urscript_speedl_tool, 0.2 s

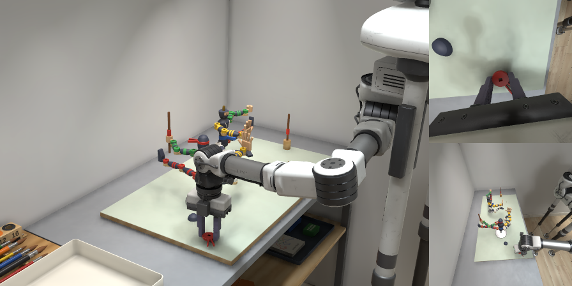R -6 823 1334, 0 100 1, 90 0 -43, 34. Base. Camera 866, 0 38 92, 100 -1 0

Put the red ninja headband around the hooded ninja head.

speedl(in_tool([0.066, -0.014, -0.130, -0.01, -0.01, -0.42]), a=5)
rq_move(255)
set_base([0.000, 0.000, 0.00])
